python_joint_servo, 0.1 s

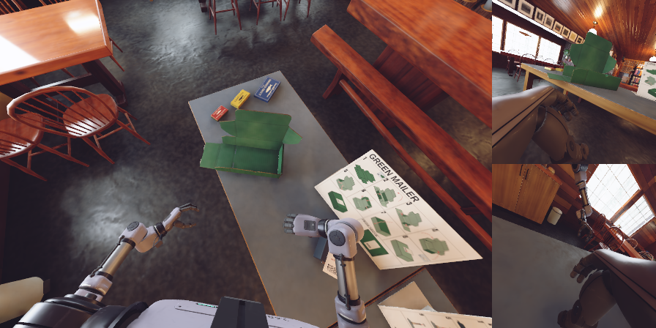R joints -24 17 129 56 -93 -74, 242 -203 855, 1 7 -100, -1 100 7, 60, tips 15 9 124, 24 84 125, 5 84 125, -14 85 121, -36 85 109. L joints -34 35 88 137 -43 -66, 234 261 774, 13 -82 -56, -97 0 -23, 50, tips 15 -14 124, 23 -79 125, 5 -80 126, -14 -80 122, -35 -79 109. Torso joints 525. Base. Head 8 68. Camera 216 8 1613, 36 5 -93, 14 -99 0
right.servo_j([-0.415, 0.305, 2.257, 0.985, -1.625, -1.284])
right.gripper.move(0.060)
right.move_thumb(0.015, 0.009, 0.124)
right.move_index(0.024, 0.084, 0.125)
right.move_middle(0.005, 0.084, 0.125)
right.move_ring(-0.014, 0.085, 0.121)
right.move_little(-0.036, 0.085, 0.109)
left.servo_j([-0.589, 0.610, 1.538, 2.393, -0.752, -1.148])
left.gripper.move(0.050)
left.move_thumb(0.015, -0.014, 0.124)
left.move_index(0.023, -0.079, 0.125)
left.move_middle(0.005, -0.080, 0.126)
left.move_ring(-0.014, -0.080, 0.122)
left.move_little(-0.035, -0.079, 0.109)
torso.move(0.525)
base.move(0.000, 0.000, 0.000)
head.move(0.140, 1.194)

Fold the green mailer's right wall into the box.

right.servo_j([-0.326, 0.444, 2.193, 1.190, -1.509, -1.269])
left.servo_j([-0.566, 0.608, 1.725, 2.079, -0.567, -0.893])
left.move_middle(0.005, -0.080, 0.125)
left.move_ring(-0.014, -0.080, 0.121)
left.move_little(-0.035, -0.080, 0.109)
head.move(0.137, 1.194)
